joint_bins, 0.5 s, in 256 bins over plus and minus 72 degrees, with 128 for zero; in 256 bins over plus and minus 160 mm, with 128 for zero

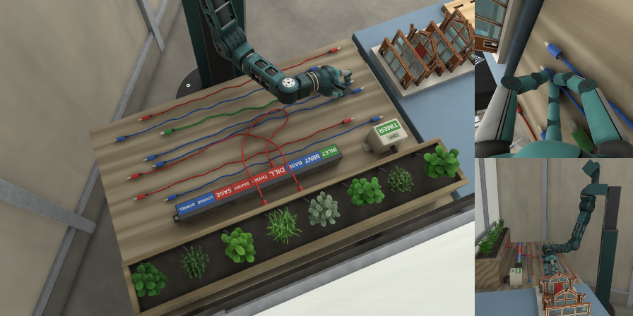R joints -46 15 84 83 -72 100, 251 467 17, -33 64 -69, 32 -62 -72, 7, tips 0 -17 153, 7 4 152, -9 5 153. Torso joints 587. Base. Camera 938 197 1057, -36 -6 -93, -6 100 -4

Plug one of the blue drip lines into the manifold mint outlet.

130 128 145 124 123 145 15 128 128 128 128 128 128 128 128 128 128 128 128 128
